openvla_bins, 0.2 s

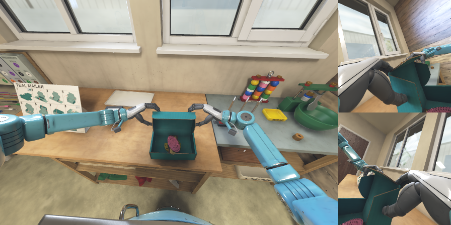R 122 28 581, -75 41 51, -49 -87 -2, 57, tips 15 10 125, 21 82 126, 4 82 125. L -74 25 586, 76 44 48, -52 85 4, 59, tips 16 -9 124, 21 -83 125, 4 -83 126. Base. Head 3 45. Camera 625, 0 -71 -71

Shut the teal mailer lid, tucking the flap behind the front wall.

128 128 128 128 128 128 105 128 128 128 128 127 128 128 126 128 128 128 128 128 128 128 146 128 127 128 128 128 129 128 128 128 128 128 128 128 128
